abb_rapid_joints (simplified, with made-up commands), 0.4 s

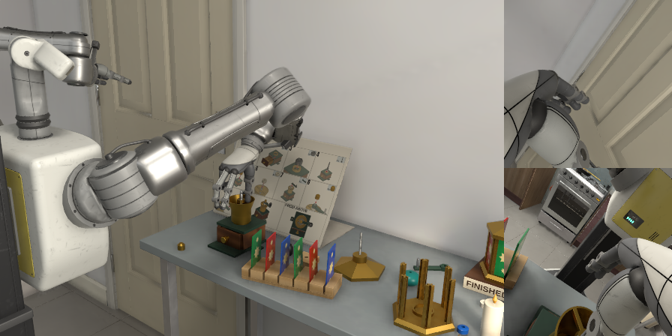R joints 107 41 -122 77 -26 98 33, 523 -124 139, -17 -1 -98, -98 0 17, 102, tips 9 -8 133, 26 111 135, 7 111 136, -11 43 71. L joints -17 126 39 123 -127 79 -9, 576 421 405, 94 -4 -33, -5 -100 -2, 104, tips 9 10 133, 25 -112 135, 7 -113 135, -11 -113 131. Torso joints 634. Base. Camera -516 -1054 690, 73 61 -31, 64 -77 0
T_ROB_R: MoveAbsJ [107.0,40.7,-121.8,76.8,-26.5,97.6,33.2], v10, fine, tool0;
T_ROB_R: g_MoveTo 102.5;
T_ROB_R: Set_thumb [9.1,-7.9,133.4];
T_ROB_R: Set_index [26.0,110.6,135.5];
T_ROB_R: Set_middle [6.7,110.8,135.6];
T_ROB_R: Set_ring [-10.7,43.1,71.2];
T_ROB_L: MoveAbsJ [-17.1,126.2,39.0,123.5,-127.4,79.1,-9.4], v10, fine, tool0;
T_ROB_L: g_MoveTo 103.7;
T_ROB_L: Set_thumb [8.8,9.9,133.1];
T_ROB_L: Set_index [24.9,-112.5,134.8];
T_ROB_L: Set_middle [6.5,-112.5,135.3];
T_ROB_L: Set_ring [-11.3,-113.2,131.3];
Set_torso [633.8];
Set_base [0.0,0.0,0.0];

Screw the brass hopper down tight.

T_ROB_R: MoveAbsJ [107.1,40.6,-121.7,76.8,-27.6,98.4,31.8], v10, fine, tool0;
T_ROB_R: g_MoveTo 103.0;
T_ROB_R: Set_thumb [8.9,-8.0,133.4];
T_ROB_R: Set_index [25.9,110.7,135.7];
T_ROB_R: Set_middle [6.6,110.3,135.5];
T_ROB_R: Set_ring [-10.7,43.1,71.3];
Set_base [0.0,-0.1,0.0];
